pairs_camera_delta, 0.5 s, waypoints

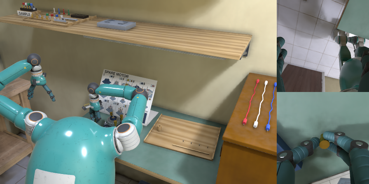R -275 180 1661, -2 87 50, -62 -40 67, 8, tips 0 -14 145, 12 9 146, -12 14 146. L -563 34 1497, 0 89 46, 98 10 -20, 126, tips 0 75 145, 12 -74 147, -12 -74 147. Camera 1815, 0 -89 -46

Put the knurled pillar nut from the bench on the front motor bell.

R: position x=+28 y=-46 z=-73 rotation rx=+0.2 ry=+0.7 rz=+0.5 grip=-8 thumb thumb_x=+0 thumb_y=+6 thumb_z=-2 index index_x=+0 index_y=-2 index_z=-1 middle middle_x=+0 middle_y=-6 middle_z=-2 | L: position x=+0 y=+0 z=+0
